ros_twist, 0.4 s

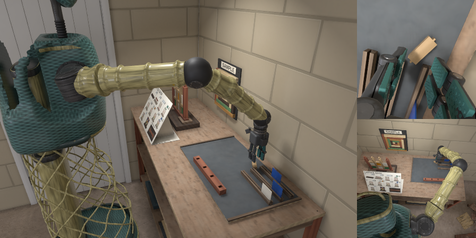R 893 -433 888, 1 0 -100, 100 -3 1, 40. Base. Camera 125 -1334 1670, 31 84 -44, 94 -35 -2

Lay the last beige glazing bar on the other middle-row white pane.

twist: {linear: {x: 0.003, y: 0.055, z: -0.017}, angular: {x: 0.00, y: 0.00, z: 0.00}}
gripper: {position: 0.040}
cmd_vel: {linear: {x: 0.000, y: 0.000}, angular: {z: 0.000}}
